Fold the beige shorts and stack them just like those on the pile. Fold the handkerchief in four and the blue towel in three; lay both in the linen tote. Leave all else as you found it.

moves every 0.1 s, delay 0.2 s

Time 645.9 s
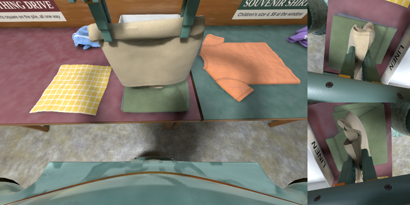C561 R518541321499600499504499400012e584509301 L473541320500600500496500600014e408490288 E500562

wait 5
R501497507501502499500e498494498 L501498508501502500500
R502494514502503499500e497491497 L502495517501503500500
R502494518e497494498 L502495521
R503495519501501500500 L501496521501501500500
R502495520501501500500 L501497520
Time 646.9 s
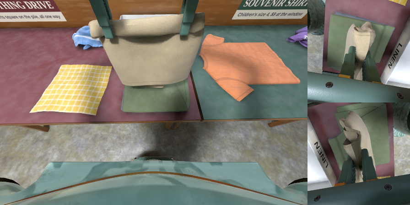C561 R518540325500600500501500400012e582506301 L473540325500600500499500600014e410491290 E500562

R502496520502501500500 L501496520502501500500
R502497521 L501497521
R502497521 L501498522
R502498521502500500500 L501499522501500501500
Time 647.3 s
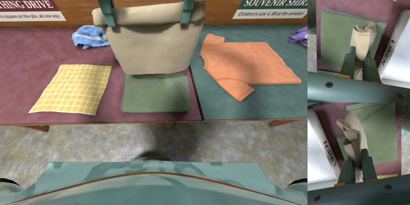C561 R519538334500600501500501400012e580506302 L474538333501600502500498600014e414492293 E500562

R502498521 L501498521502500501500
R502498521 L501498521
R502499521502500499500 L501499521502500500500
R502500522 L501500522
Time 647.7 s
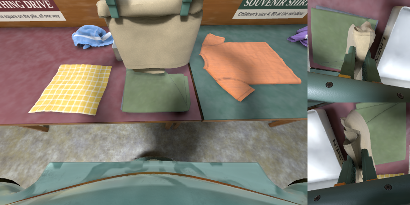C561 R520537343499600502500502400012e575508303 L475537343500600503500497600014e420494296 E500562

R502500523 L501501522502500500500
R501500523502501500500 L500502523
R501501522 L500502522502500501500
R502502520502500500500 L500502520
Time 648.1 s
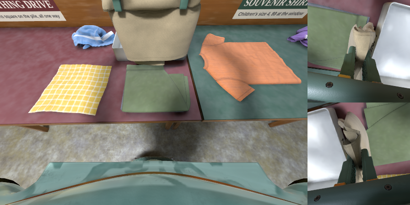C561 R520538354500600504500504400012e569509305 L476538353501600504500496600014e426497300 E500562

R502503517502500500500 L501503517502500500500
R501504511502500499500 L500504512502500500500
R500505505503500499500 L499506506503500500500
R501507499 L500508499e491508503
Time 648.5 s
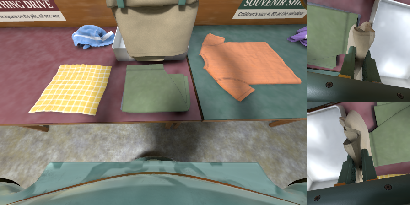C562 R521540361500600506500506400012e564512306 L476539361500600506500494600014e431501302 E500562

R501511495503500500500e513513503 L500511494502500501500e488507503
R501515492 L499515492502500501500e484505499
R501517490502500500500 L499518490503500500500
R500516488502500500500 L500517487
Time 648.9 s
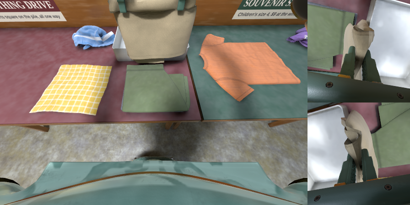C561 R521544361500600509500509400012e569517308 L476544361500600509500491600013e427504303 E500562

R500515486503500500500 L500515485502500500500
R501515483 L500515482502500500500
R501515481502500500500 L500515480502500500500
R500515478502501500500 L499515478502500500500
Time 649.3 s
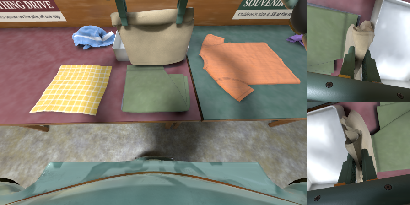C561 R521551356500599513500513401012e576522307 L476551355500599512500488599013e419505302 E500562

R500515476502501500500 L499515477502500500500
R501515475502500499500 L500515475502500500500
R501516475 L500516474502500500500
R500516475501500500500 L500516474
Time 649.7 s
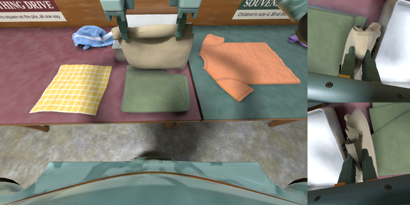C561 R521558346500599515500515401012e583525306 L476558347500599515500485599013e412507301 E500562

R500516476502500500500 L500516475501500500500
R501516476502500500500 L500516476502500500500
R501516477501500500500 L500516477
R500516479501500500500e508511498 L500516479501500500500
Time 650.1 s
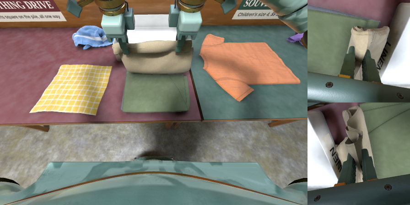C561 R521565336500598518500518402012e588528305 L476565336500598518500482598013e408508299 E500562

R500517480501500500500e505512499 L500516480501500500500
R500517481502500500500 L499516481501500501500
R500516481 L500516481501500500500
R500516482501500500500 L500516482501500500500
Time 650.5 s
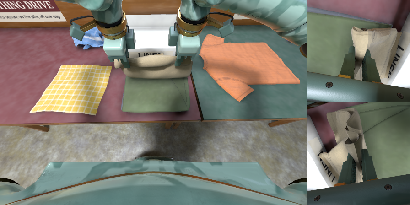C561 R521572328500598520500520402012e591533304 L476572328500598520500480598013e406510299 E500562

R501516483 L500516483501500500500
R501516484501500500500 L500516483501500500500
R501516484 L500515483501500500500
R500515485501500499500 L500515484501500500500
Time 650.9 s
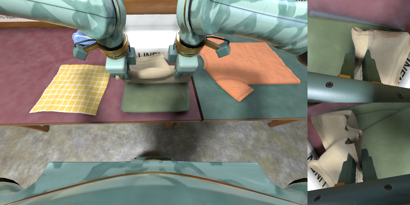C561 R521580320499598522500522402012e593536303 L476581320500598522500478598013e405512299 E500562

R500515485501500499500 L500515485501500500500
R500515486501500500500 L500514486501500500500
R500514487e501513499 L500513486
R500514487501500500500 L500513486
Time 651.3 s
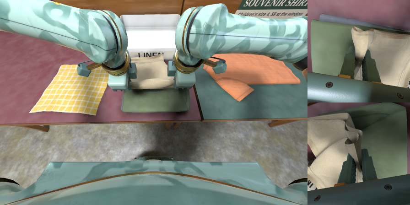C561 R521586314500597523500523403012e593540303 L476586314500597523500477597013e406514301 E500562

R500513488 L500513487501500500500
R500512488 L500513488
R500511489 L500511489
R500507493 L499507493
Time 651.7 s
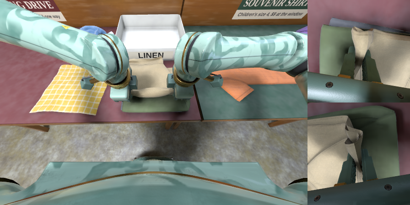C561 R521592309500597524500524403012e593544303 L476592309500597525500475597014e407517302 E500562

hold
hold
hold
hold
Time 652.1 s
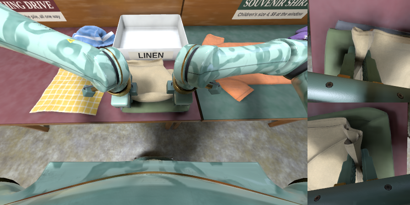C561 R521595307500597524500524403012e593545303 L476595307500597525500475597014e408518303 E500562

hold
R501500499501500500500
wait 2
R500500499
hold
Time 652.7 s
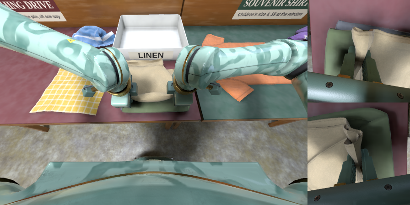C561 R521595307500597525500525403012e593545303 L476595307500597525500475597014e408518303 E500562

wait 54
R501498498497500499500 L500498497496500501500
R501496497494500499523 L500497496492500501521
R501496495491499500500 L500496494490500501500
R500496493489500500529 L500496493489500500530
R500496490489500500500 L500495491489500500500
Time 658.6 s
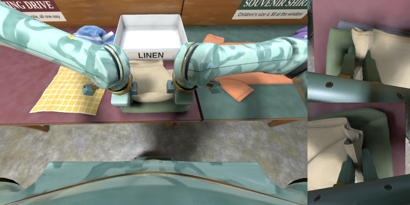C561 R521594306500599517500517401035e593544303 L476594306499599516500484599035e407518303 E500562

R500496488490500500500 L500496488490500500500
R500496486492500500500 L500496486491500500500
R500496484492500500500 L500496484492500500500
R500497481492500500500 L500496482492500500500
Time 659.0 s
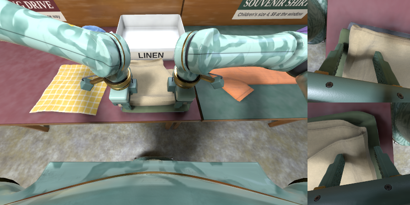C561 R521592302500600504500504400055e593542303 L476593302499600503500497600055e406517302 E500562

R500498479491500500500e499502500 L500497479491500500500
R500498477490500500500 L500497477490500500500
R500498478490500500500 L500498478490500500500
R500497481492500500500 L500496481492500500500
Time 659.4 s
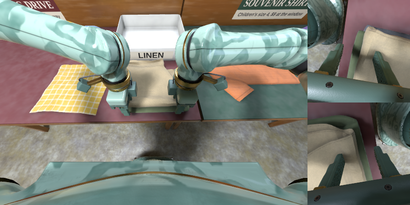C561 R521591294500600491500491400055e593542303 L476591294499600490500510600055e406517302 E500562

R501494484493500500500 L499493484493500500500
R505484492 L495484492
R511474500 L489475500
R519466508503500500500 L482467508503500500500
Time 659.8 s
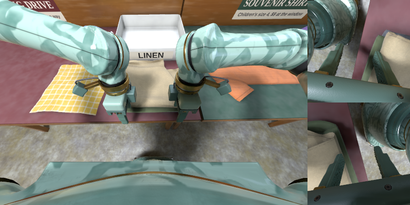C561 R521589287500598480500480402055e594540303 L475589286499598479500521598055e405516301 E500562

R525462514507500500500e523471485 L476462515507500500500
R526461521509500500500e523474483 L474462522509500500500
R525464526510500499500 L475464527510500501500
R520471529510500499500 L480472529510500501500
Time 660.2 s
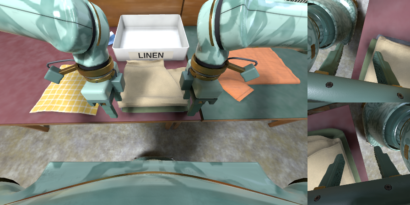C561 R530575291499599486500486401055e603528297 L467574291500599485500515599055e394508291 E500562

R514479528509500500500 L485480527509500501500
R507489518505500500500 L492489518
R503496506502500499500 L497496507
L500500501501500500500
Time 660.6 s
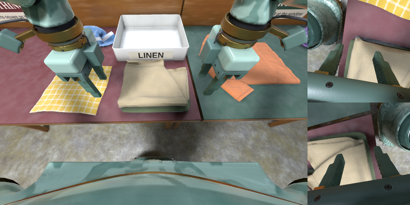C561 R537564303499600499500499400055e608523292 L460564303500600498500502600055e389505285 E500562

hold
hold
R500500500
B501505500
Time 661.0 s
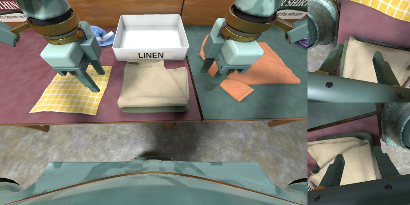C561 R538563303500600500500500400055e608523292 L459563303500600499500501600055e389505285 E500562

B502514499
B503525498
B504534498
B505543497
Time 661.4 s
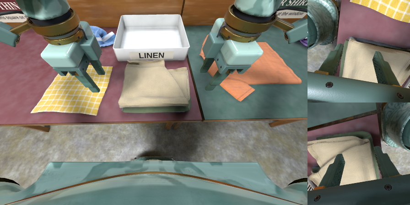C561 R538563303500600500500500400055e605523293 L459563303500600499500501600055e387505285 E500562

B506550497
B507558496
B508563496
B508566495
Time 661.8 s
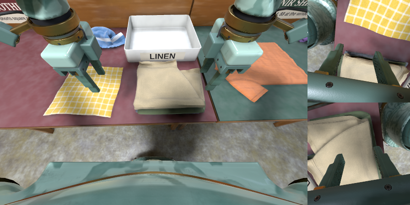C561 R538563303500600500500500400055e604523293 L459563303500600499500501600055e386505286 E500562

B509568496
L500499499 B509568496
B509568496
B508565495
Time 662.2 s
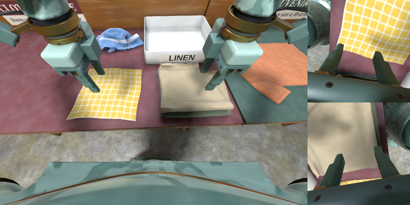C561 R538563303500600500500500400055e604523293 L459563303500600499500501600055e386505286 E500562

B507561496
B507555496
B506548497
B505540498
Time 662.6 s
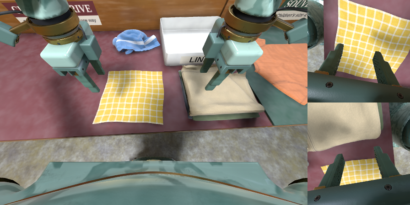C561 R538563303500600500500500400055e608523293 L459563303500600499500501600055e389505285 E500562

B504531498
B503521498
B501511499
hold
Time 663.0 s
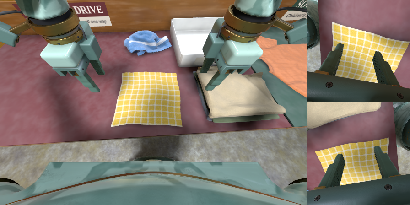C561 R538563303501600500500500400055e608523292 L460563303500600499500501600055e390505285 E500562

hold
hold
hold
hold
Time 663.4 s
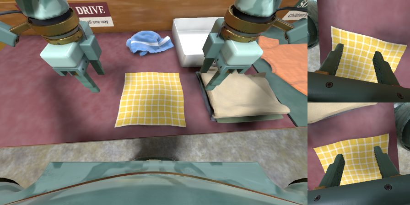C561 R538563303500600500500500400055e607523292 L459563303500600499500501600055e389505285 E500562

hold
hold
B495500500
B486500500
